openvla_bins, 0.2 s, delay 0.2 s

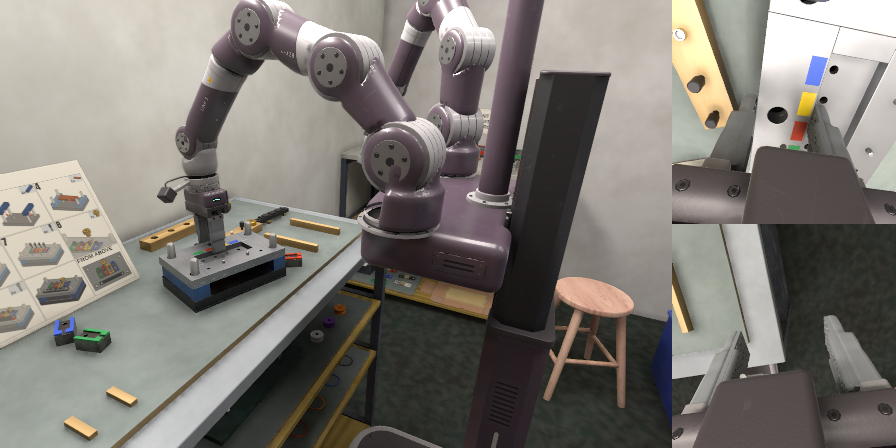R 98 -201 1253, -30 84 46, 44 -31 85, 70. L -273 42 899, 4 94 33, 71 20 -67, 48. Base. Camera 462, 3 -93 -36

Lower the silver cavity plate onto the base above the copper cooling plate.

128 128 128 128 128 128 189 128 129 128 130 128 129 162 128 128 128
